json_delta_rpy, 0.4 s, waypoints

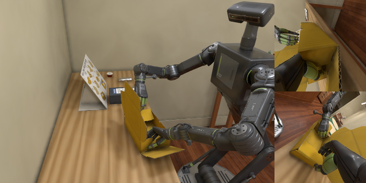R 535 -111 922, 27 5 -96, -19 98 0, 40, tips 16 19 124, 21 74 125, 4 74 126, -12 74 121, -27 77 109. L 518 115 824, 76 12 -64, -17 99 0, 0, tips 16 -33 124, 21 -50 125, 4 -46 125, -12 -47 121, -28 -51 109. Base. Camera 714 904 1565, -14 -87 -47, -99 15 2

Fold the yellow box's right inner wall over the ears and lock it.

{"right": {"position": {"x": 5.9, "y": 4.5, "z": -11.5}, "rotation": {"roll": 10.1, "pitch": -5.0, "yaw": -1.8}, "grip": 0.48, "thumb": {"thumb_x": -1.0, "thumb_y": -3.0, "thumb_z": 0.0}, "index": {"index_x": 0.0, "index_y": 4.0, "index_z": 0.0}, "middle": {"middle_x": 0.0, "middle_y": 3.0, "middle_z": 0.0}, "ring": {"ring_x": 0.0, "ring_y": 4.0, "ring_z": 1.0}, "little": {"little_x": 0.0, "little_y": 4.0, "little_z": 0.0}}, "left": {"position": {"x": 0.1, "y": 1.6, "z": -4.6}, "rotation": {"roll": 0.2, "pitch": -1.2, "yaw": -0.1}, "thumb": {"thumb_x": 0.4, "thumb_y": -4.0, "thumb_z": -1.1}, "index": {"index_x": -0.3, "index_y": 1.9, "index_z": -0.4}, "middle": {"middle_x": 0.2, "middle_y": 1.2, "middle_z": -0.8}, "ring": {"ring_x": -0.2, "ring_y": -0.6, "ring_z": 0.5}, "little": {"little_x": -0.1, "little_y": 0.0, "little_z": 0.0}}}
